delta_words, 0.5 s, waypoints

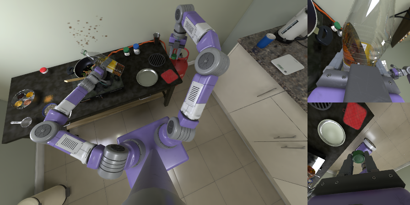R 136 519 540, -5 99 -15, 96 0 -28, 36. L -323 580 533, 40 14 90, 52 -85 -10, 76. Camera 870, 0 93 37, 100 0 0

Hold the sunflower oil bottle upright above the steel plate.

R up 39 near 1 tipaway 0 close 7 L up 40 near 1 tipaway 0 close 6
